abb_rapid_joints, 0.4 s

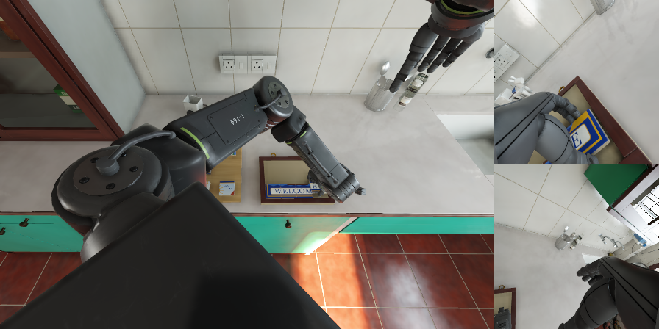R joints 137 -1 -116 80 105 -67 76, 529 92 467, 0 0 -100, 100 0 0, 81, tips 13 -10 103, 18 89 104, 3 90 105, -11 90 102, -24 88 86. L joints 79 16 -125 84 49 -76 136, 531 125 26, 0 1 -100, -69 -72 -1, 55, tips 13 -5 105, 20 -73 105, 5 -73 105, -8 -35 51, -18 -34 46. Torso joints 813. Base. Head 46 55. Camera 105 53 659, 40 41 -82, 72 -70 0
T_ROB_R: MoveAbsJ [136.9,-1.5,-115.7,79.7,105.5,-66.8,75.8], vmax, fine, tool0;
T_ROB_R: g_MoveTo 80.6;
T_ROB_R: Set_thumb [12.5,-10.3,103.3];
T_ROB_R: Set_index [17.8,89.0,104.3];
T_ROB_R: Set_middle [3.3,89.6,105.3];
T_ROB_R: Set_ring [-10.6,89.9,102.2];
T_ROB_R: Set_little [-23.7,87.8,85.8];
T_ROB_L: MoveAbsJ [79.4,16.0,-125.1,84.4,48.8,-75.8,136.1], vmax, fine, tool0;
T_ROB_L: g_MoveTo 55.3;
T_ROB_L: Set_thumb [12.9,-4.9,104.5];
T_ROB_L: Set_index [19.9,-72.6,105.2];
T_ROB_L: Set_middle [5.4,-72.8,105.5];
T_ROB_L: Set_ring [-8.4,-34.8,50.8];
T_ROB_L: Set_little [-18.2,-33.9,46.1];
Set_torso [812.8];
Set_base [0.0,0.0,0.0];
Set_head [45.9,55.0];

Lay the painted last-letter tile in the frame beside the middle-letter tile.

T_ROB_L: MoveAbsJ [80.5,20.3,-122.2,86.1,54.0,-69.9,128.5], vmax, fine, tool0;
T_ROB_L: g_MoveTo 60.4;
T_ROB_L: Set_thumb [13.0,-2.7,104.5];
T_ROB_L: Set_index [19.9,-76.1,105.2];
T_ROB_L: Set_middle [5.3,-75.0,105.5];
T_ROB_L: Set_ring [-8.4,-34.8,52.3];
T_ROB_L: Set_little [-18.2,-33.4,47.6];
Set_base [0.1,0.0,0.0];
